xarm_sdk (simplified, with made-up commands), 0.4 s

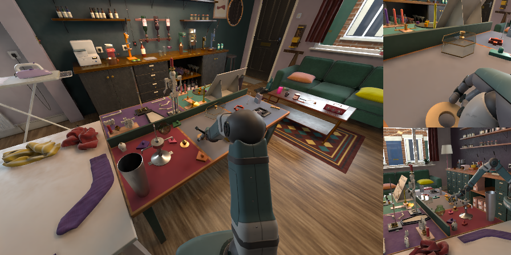R 701 1 829, 38 43 -82, 76 -64 1, 32, tips 16 14 111, 15 79 111, 6 44 68. Camera 25 161 1455, 78 -11 -62, -14 -99 0
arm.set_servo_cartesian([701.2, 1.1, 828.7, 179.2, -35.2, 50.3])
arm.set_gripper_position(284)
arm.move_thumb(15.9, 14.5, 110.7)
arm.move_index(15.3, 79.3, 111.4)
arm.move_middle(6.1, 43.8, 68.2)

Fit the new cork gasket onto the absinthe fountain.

arm.set_servo_cartesian([701.2, 1.2, 834.8, 179.2, -35.2, 50.4])
arm.set_gripper_position(151)
arm.move_thumb(16.0, 23.6, 108.7)
arm.move_index(16.3, 70.4, 109.6)
arm.move_middle(6.1, 43.8, 66.0)
